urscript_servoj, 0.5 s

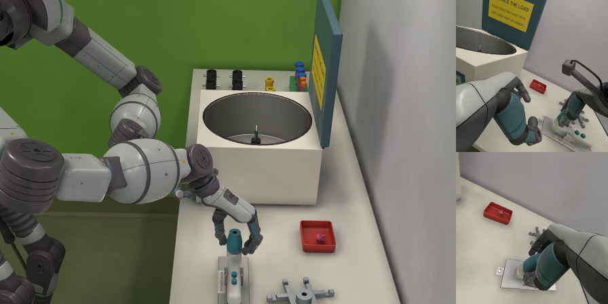R joints 100 36 -106 99 40 -62 84, 763 -88 98, 0 -1 -100, 100 -3 0, 43, tips 21 26 153, 30 89 154, 6 90 154. L joints 50 35 -66 125 -15 -86 139, 634 11 147, 61 -50 -61, -63 -77 0, 24, tips 24 -28 133, 25 -89 135, 9 -54 93. Torso joints 512. Base. Camera 1110 -1410 1215, -23 82 -53, 96 29 3
servoj([1.7466, 0.6301, -1.8494, 1.7314, 0.7036, -1.0809, 1.4637]) # right
rq_move(163) # right
set_thumb([0.021, 0.026, 0.153]) # right
set_index([0.030, 0.089, 0.154]) # right
set_middle([0.006, 0.090, 0.154]) # right
servoj([0.8773, 0.6046, -1.1557, 2.1761, -0.2615, -1.5068, 2.4290]) # left
rq_move(204) # left
set_thumb([0.024, -0.028, 0.133]) # left
set_index([0.025, -0.089, 0.135]) # left
set_middle([0.009, -0.054, 0.093]) # left
set_torso([0.512])
set_base([0.000, 0.000, 0.0000])

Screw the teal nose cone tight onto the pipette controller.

servoj([1.9105, 0.6625, -2.0761, 1.6370, 1.2292, -0.4700, 0.4886]) # right
set_thumb([0.024, -0.028, 0.134]) # left
set_middle([0.009, -0.054, 0.092]) # left
